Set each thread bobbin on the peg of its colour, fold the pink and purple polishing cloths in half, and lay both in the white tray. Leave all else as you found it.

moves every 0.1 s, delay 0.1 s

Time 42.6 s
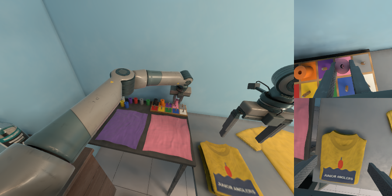C537 R597602310500600500598500481128e658548253 L556626402508593537598500479032e472554346 E511536

L499506499
L499505499
L499505499
L499505499
L499506499
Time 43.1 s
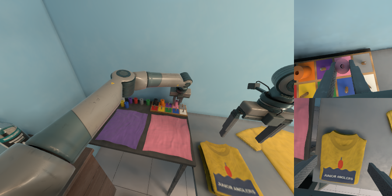C537 R597602310500600500598500481128e658548253 L556629401508593537598500479032e472555346 E511536

hold
hold
hold
hold
L498499499500500500510
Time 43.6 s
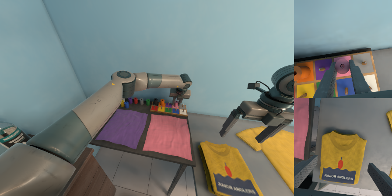C537 R597602310500600500598500481128e658548253 L557631402508593537598500479032e472556346 E511536

L498499499500500500509
hold
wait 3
L499494497
L499489494
L499483492
